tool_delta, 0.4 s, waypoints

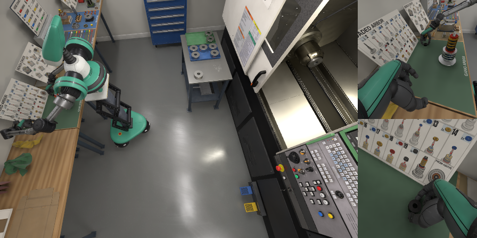R -1404 1346 951, 10 94 -33, -96 0 -29, 20, tips 16 21 125, 15 69 126, 6 43 74, -10 40 66, -21 39 59. L -1256 1159 514, 37 87 33, 67 -1 -74, 35, tips 15 -13 125, 15 -81 125, 7 -44 74, -10 -41 66, -21 -39 60. Base. Camera 1361, -2 90 43, 100 2 0

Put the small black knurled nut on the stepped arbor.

R499500502500500500483t501523494i503478493m500500497r500500497l500500497 L499499500500500500499t500500500i500500500m500500500r500500500l500500500 B500500500
